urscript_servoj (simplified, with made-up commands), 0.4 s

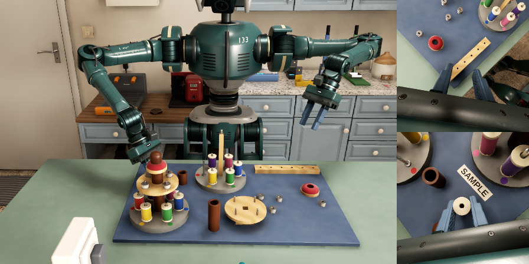R joints 94 60 -122 103 -81 33 -26, 476 -229 42, 26 44 -86, 86 -50 0, 27. L joints 122 84 -122 129 -82 60 -13, 384 263 190, 27 -38 -88, -82 -57 0, 38. Torso joints 473. Base. Camera 1435 -65 643, -91 -3 -42, -3 100 -1
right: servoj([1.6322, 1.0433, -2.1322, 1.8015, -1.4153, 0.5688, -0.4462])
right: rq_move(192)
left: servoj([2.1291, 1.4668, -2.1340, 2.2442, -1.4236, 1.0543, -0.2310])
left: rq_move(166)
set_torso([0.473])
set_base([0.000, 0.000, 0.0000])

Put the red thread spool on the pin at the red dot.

right: servoj([1.6624, 1.0604, -2.1229, 1.8277, -1.4167, 0.5996, -0.4304])
right: rq_move(255)
left: servoj([2.1294, 1.4680, -2.1339, 2.2450, -1.4239, 1.0547, -0.2311])
set_base([0.000, 0.000, -0.0002])
